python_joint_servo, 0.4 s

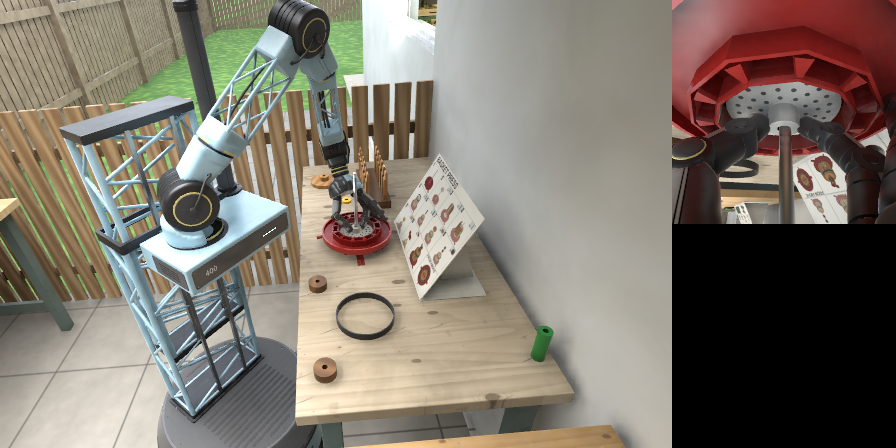R joints -65 41 25 122 -60 53 77, 230 481 61, 46 -22 -86, 49 87 4, 24, tips 0 -25 175, 30 98 175, 0 23 177, -30 98 175. Torso joints 508. Base. Camera 925 -468 829, -53 65 -54, 79 60 -6
arm.servo_j([-1.129, 0.711, 0.431, 2.121, -1.046, 0.931, 1.344])
arm.gripper.move(0.024)
arm.move_thumb(0.000, -0.025, 0.175)
arm.move_index(0.030, 0.098, 0.175)
arm.move_middle(0.000, 0.023, 0.177)
arm.move_ring(-0.030, 0.098, 0.175)
torso.move(0.508)
base.move(0.000, 0.000, 0.000)

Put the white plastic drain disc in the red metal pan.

arm.servo_j([-1.130, 0.713, 0.429, 2.123, -1.051, 0.923, 1.349])
arm.gripper.move(0.027)
arm.move_thumb(0.000, -0.027, 0.175)
arm.move_middle(0.000, 0.024, 0.177)
